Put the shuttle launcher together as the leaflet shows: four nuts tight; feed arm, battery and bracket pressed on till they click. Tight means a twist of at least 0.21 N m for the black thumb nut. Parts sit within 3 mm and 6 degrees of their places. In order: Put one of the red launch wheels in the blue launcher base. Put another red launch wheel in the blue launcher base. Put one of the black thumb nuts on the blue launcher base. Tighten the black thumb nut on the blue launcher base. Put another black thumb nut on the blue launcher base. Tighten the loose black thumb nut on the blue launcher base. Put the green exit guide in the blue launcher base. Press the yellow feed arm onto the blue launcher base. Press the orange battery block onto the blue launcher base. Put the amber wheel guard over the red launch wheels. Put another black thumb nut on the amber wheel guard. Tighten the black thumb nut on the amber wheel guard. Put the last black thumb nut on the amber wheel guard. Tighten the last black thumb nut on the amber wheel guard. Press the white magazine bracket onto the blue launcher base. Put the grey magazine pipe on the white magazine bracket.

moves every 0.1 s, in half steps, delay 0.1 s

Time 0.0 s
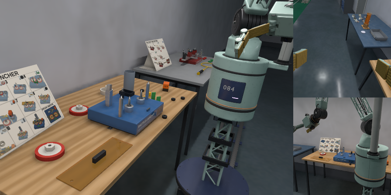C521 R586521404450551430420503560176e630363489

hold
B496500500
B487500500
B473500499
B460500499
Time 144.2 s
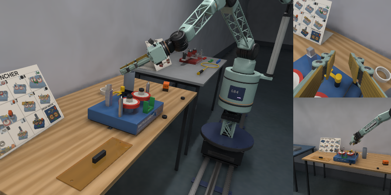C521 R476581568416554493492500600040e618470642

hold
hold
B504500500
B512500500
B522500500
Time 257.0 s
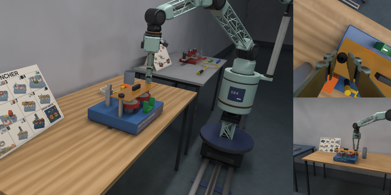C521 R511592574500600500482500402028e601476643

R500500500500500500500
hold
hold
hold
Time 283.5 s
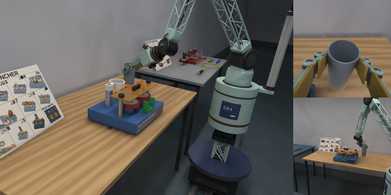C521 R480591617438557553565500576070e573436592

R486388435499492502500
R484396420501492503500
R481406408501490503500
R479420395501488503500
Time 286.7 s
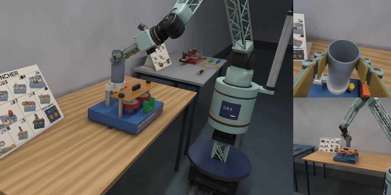C521 R468563553426557536544499590070e593429576

R500512500
R500512500
R500512500
R500510500
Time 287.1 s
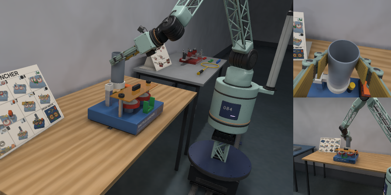C521 R468565553426557536544500590070e592430575

R502510501
R500512500
R500500500
hold
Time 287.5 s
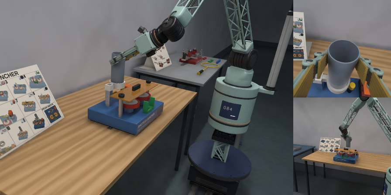C521 R468565553426557536544500590070e592430574

hold
hold
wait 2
R500500500500500500518
hold
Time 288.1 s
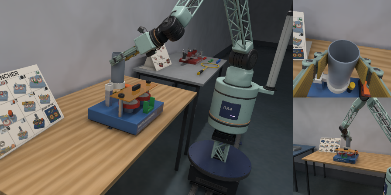C521 R468565553426557536544500590070e592430575

hold
hold
hold
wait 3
R505492498500500500540
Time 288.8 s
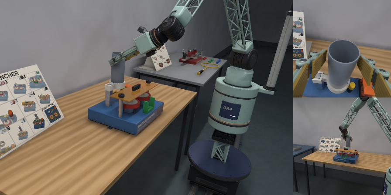C521 R468565553426557536544500590088e592430575

R512478495500500500540
R521458490500500500540
R527440487500500500540
R535424484500500500532
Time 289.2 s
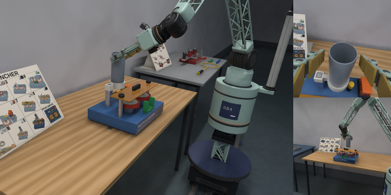C521 R470561552426557536543500590098e595428576

R541416480
R541412480
R539412480
R536418482
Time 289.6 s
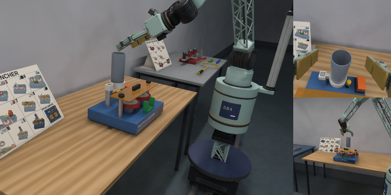C521 R479542548426557535543500590130e607420581

R532430485
R522452488
R513470491
R505488498
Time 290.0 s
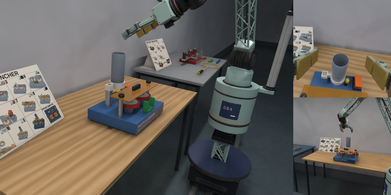C521 R485529545426558535543500590130e616415585

R502496501
hold
hold
hold
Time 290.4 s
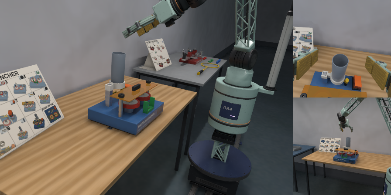C521 R486528545426557536543500590130e617414586

hold
hold
hold
hold
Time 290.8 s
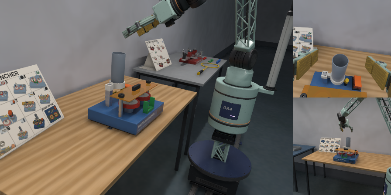C521 R486528545426557536543500590130e617414586

hold
hold
hold
hold
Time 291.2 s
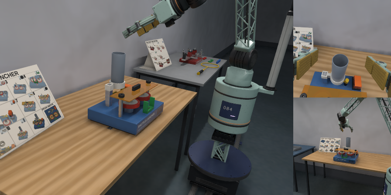C521 R486528545426557536543500590130e617414585

done
